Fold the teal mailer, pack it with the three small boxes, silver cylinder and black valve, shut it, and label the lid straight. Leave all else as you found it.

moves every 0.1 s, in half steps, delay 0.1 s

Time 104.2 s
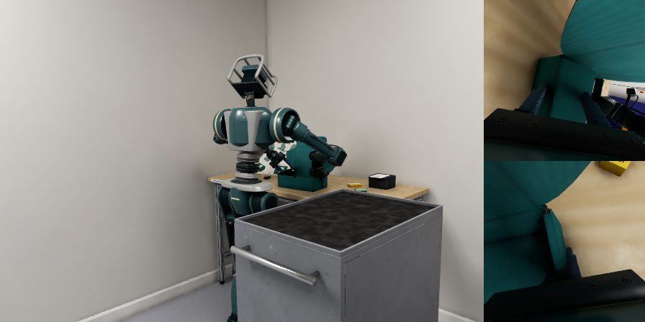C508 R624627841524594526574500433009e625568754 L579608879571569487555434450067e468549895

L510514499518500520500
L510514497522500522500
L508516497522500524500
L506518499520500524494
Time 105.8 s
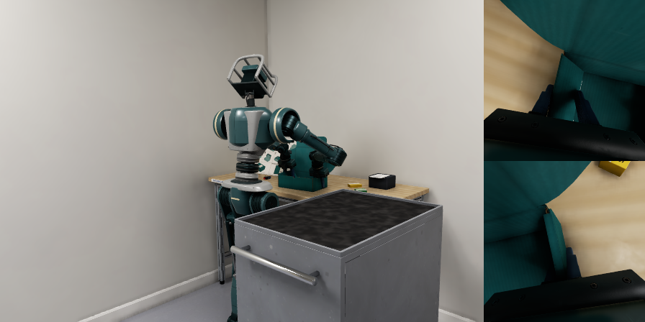C508 R625627841524594526574500433009e625568754 L579619880525592529575501434038e499549893

L494524505498500500490
L493522507500500502490
L491528511503500506490
L487532515505500510500
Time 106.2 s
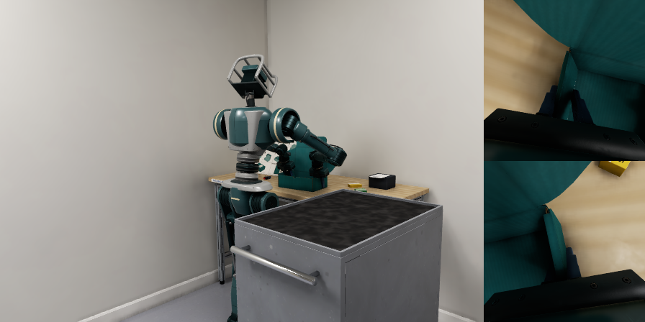C508 R625627841524594526574500433009e625568754 L578622881526592528574500433026e498550893

L491528513
L493520511503498506500
hold
hold
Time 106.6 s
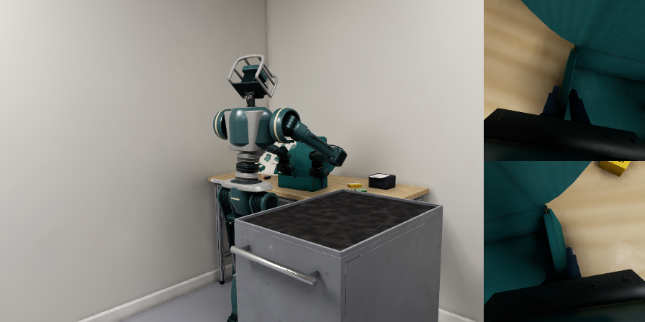C508 R625627841524594526574500433009e625568754 L577625882523593530574504433021e499551893

hold
hold
hold
L497508506500500502497
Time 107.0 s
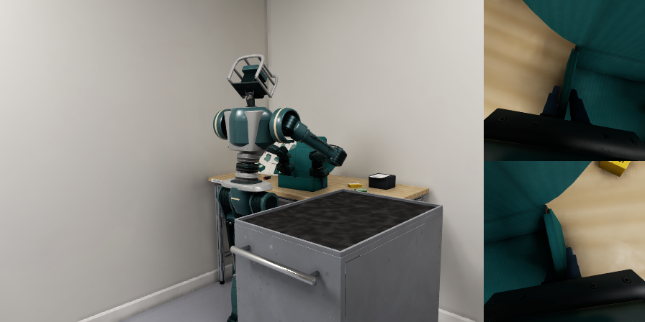C508 R625627841524594526574500433009e625568754 L577625882522593531574504433021e499551892

hold
L495508507500500502497
hold
L495508507500498502497
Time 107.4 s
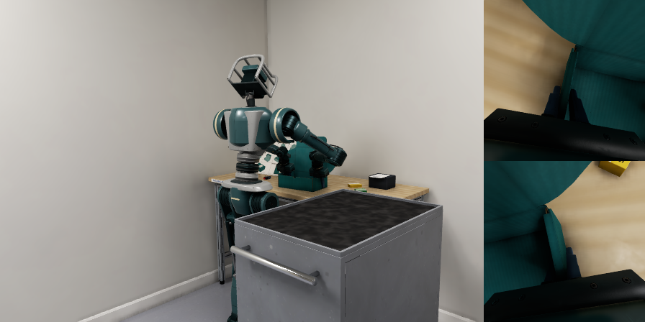C508 R625627841524594526574500433009e625568754 L577625882523593530574504433017e498551893

hold
L497506506502500504497
L497506506502500504500
L496506504500500502497
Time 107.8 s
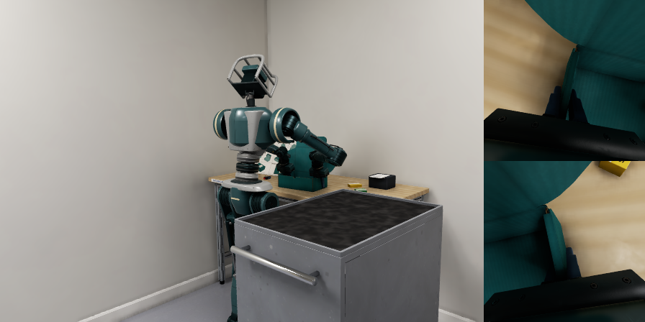C508 R625627841524594526574500433009e625568754 L577625882523592530574504433015e498551893

hold
L498506504500498504497
hold
L498506504502500502497
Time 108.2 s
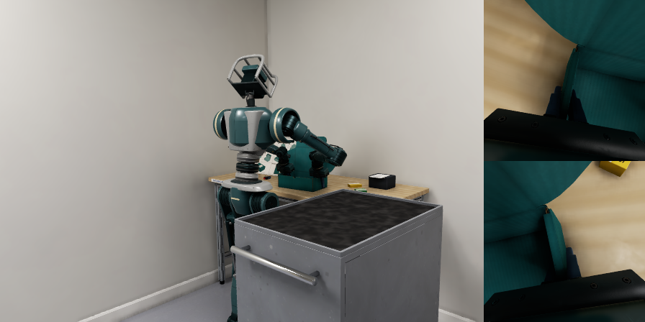C508 R624627841524594526574500433009e625568754 L577625882523593530574504433014e498551893

hold
L498508504502500502497
hold
L500510504500498504497
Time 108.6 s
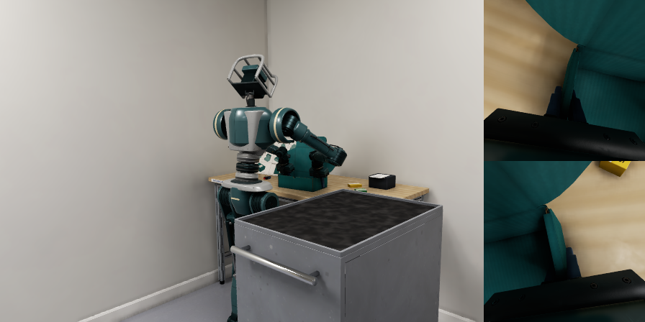C508 R624627841524594526574500433009e625568754 L577626882523592530574504433013e498551893

L500518504
L500524504
L500528504502500502500
L500532502
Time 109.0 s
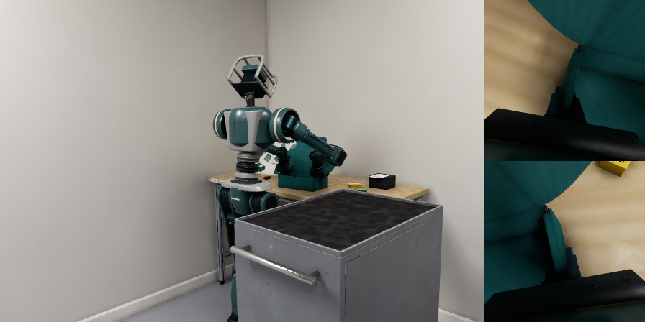C508 R624627841524594526574500433009e625568754 L577626882523593530574504433012e498552892

L498536502
L498538502
hold
L500536504502500502510
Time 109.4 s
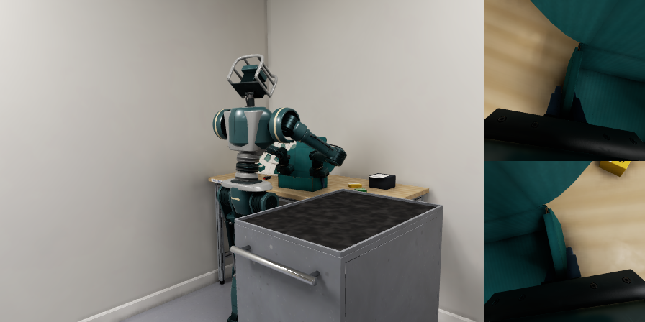C508 R624627841524594526574500433009e625568754 L577627882523593530574504433013e498552892

L500536504
L500534504
L500534504504500502500
hold
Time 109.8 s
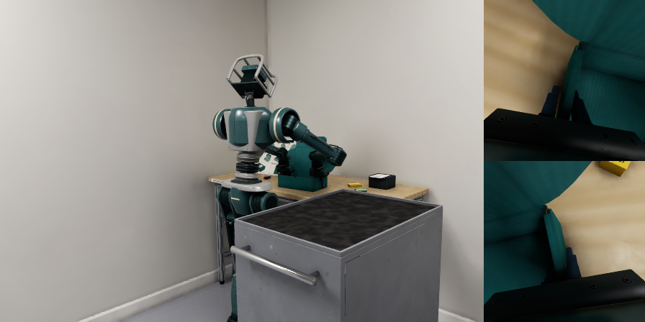C508 R624627841524594526574500433009e625568754 L577628882522593529574503433023e498552892

L501534506504500502497
hold
L501532506506500499497
hold
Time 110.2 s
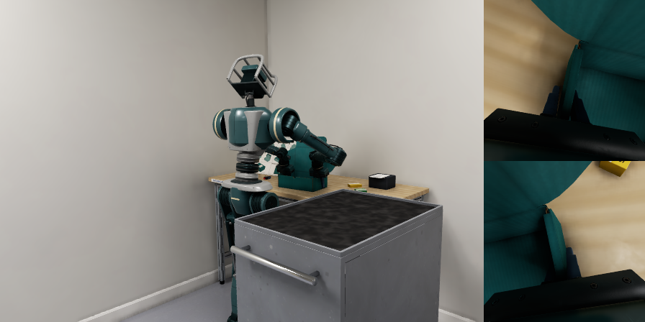C508 R624627841524594526574500433009e625568754 L577628882521593528574504433020e499552892

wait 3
L501536506
L501540506504498500497
L501542506
L501544506
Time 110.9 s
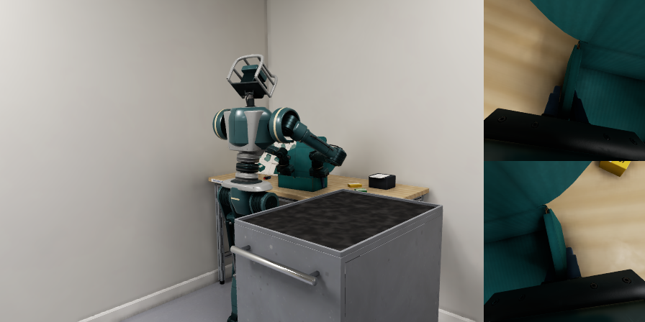C508 R624627841524594526574500433009e625568754 L577628882522593528573503432015e499552892

hold
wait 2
L501530508508498499505
L501518508
L501506506
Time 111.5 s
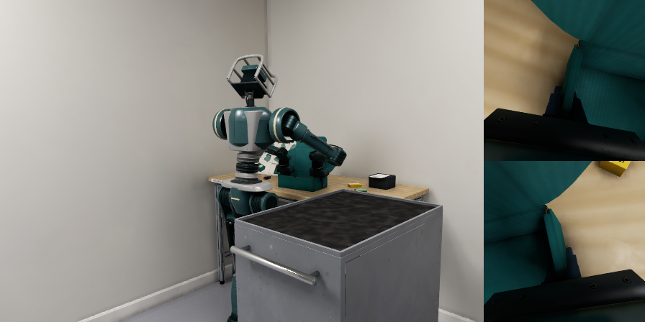C508 R624627841524594526574500433009e625568754 L577628882522594528573503432019e499552892

L501496506506498499497
L500496504
L502498504504498500497
hold
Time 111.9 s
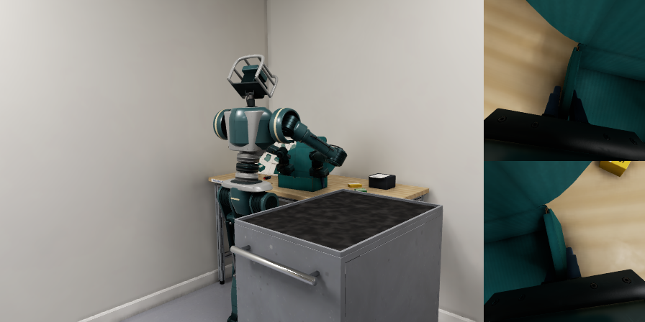C508 R624627841524594526574500433009e625568754 L577626882521593530574505433017e499551892

L502502504500500500497
hold
L502502502500500500497
hold
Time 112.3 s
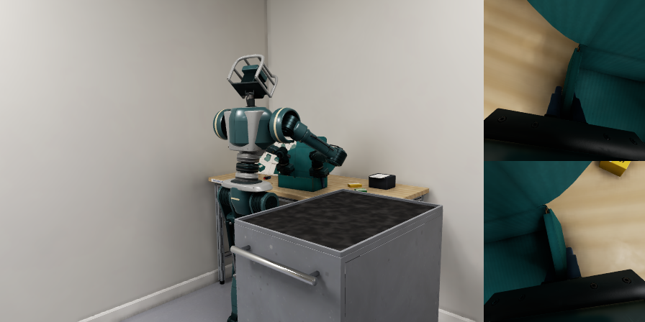C508 R624627841524594526574500433009e625568753 L577626882522593530574505433012e498551892

L500504502502500500497
hold
L500502504
hold
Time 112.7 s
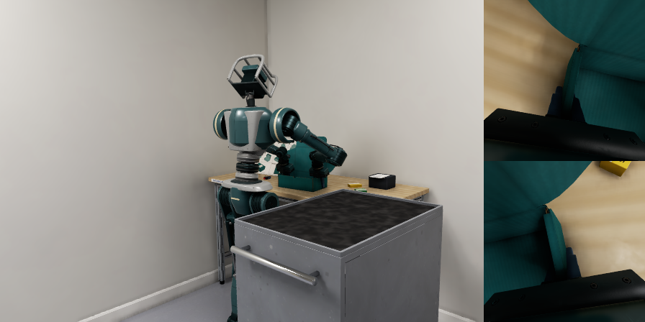C508 R624627841523594526575500433009e625568753 L577626882523593529574503432010e498551893

hold
L500504504
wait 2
L500506504
L500512504
L500520504
L500528504
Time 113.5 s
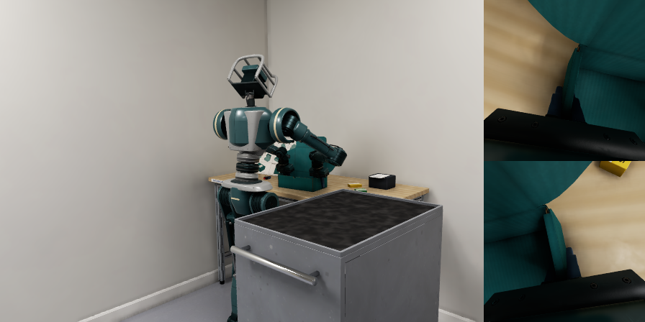C508 R624627841524594526575500433009e625568754 L577626882523593529574503432010e498551893

L500536504
L500542502
L500548502
L500546502
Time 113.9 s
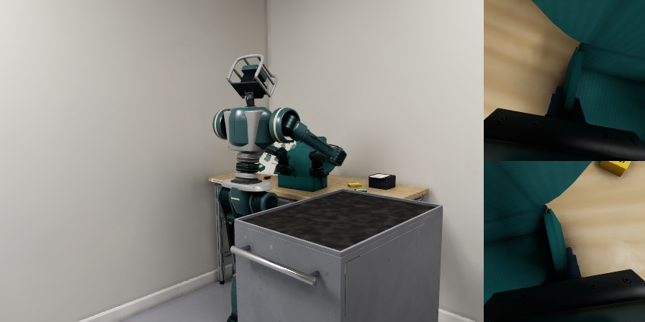C508 R624627841524594526575500433009e625568754 L577627882524593530574502433011e498552892

L500544502503500506504
L500544502
L500544504
hold
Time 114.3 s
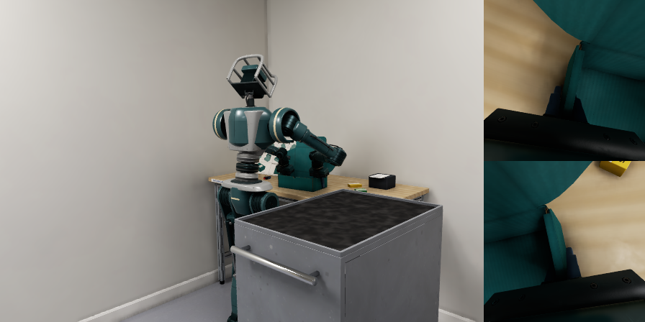C508 R624627841524594526575500433009e625568754 L576628882522593528574503433015e498552892

hold
hold
hold
hold
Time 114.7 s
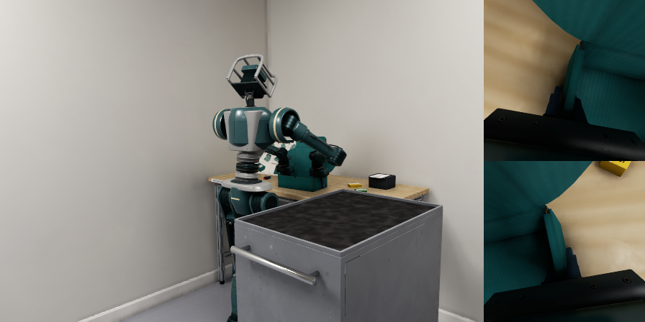C508 R624627841524594526575500433009e625568754 L576628882521594528574503432015e498552892

hold
hold
R500516500504500498521 L504528504508498499515
R500506498 L504514502
R500496498 L504502500506498497500
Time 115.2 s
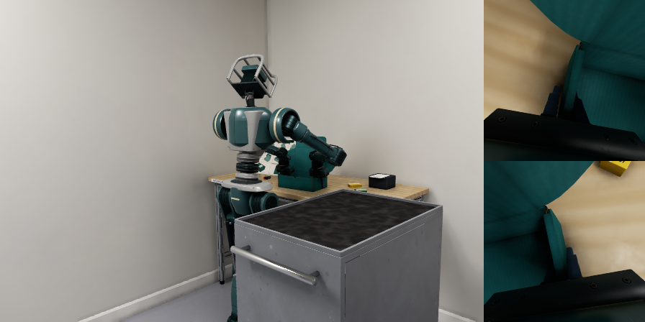C508 R624627841524594526574500433015e625568754 L576628882521594529574504432024e499552892

R498488498 L504488498
R496476496 L503476494501500494500
R495462494504500498500 L501462492497500490500
R491440491 L493440489
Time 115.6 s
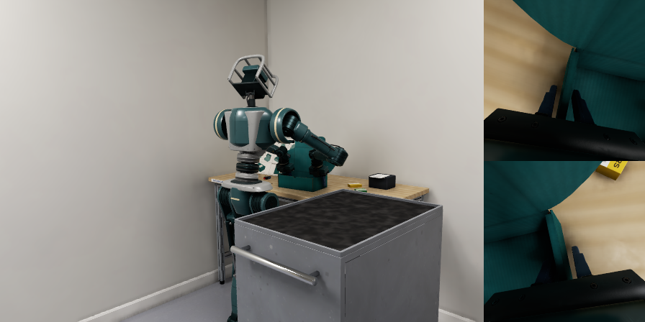C508 R624622840525593527574500433030e626567752 L577623881524593528574501433030e496550894

R486420485 L484420485
R487410471 L472410483
R488414457e522464476 L460412482
R492424442e522460462 L444424483500500500500
